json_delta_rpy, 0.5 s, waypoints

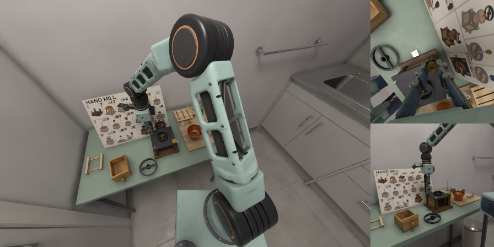R 424 333 121, 0 0 -100, 99 17 0, 22. Base. Camera -4 134 690, 64 0 -77, 0 -100 0

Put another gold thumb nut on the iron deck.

{"arm": {"position": {"x": 1.1, "y": 1.0, "z": -1.0}, "rotation": {"roll": 0.0, "pitch": 0.0, "yaw": -65.0}, "grip": 0.00}, "base": {"forward": -0.1, "left": 0.1, "turn_left": 0.0}}
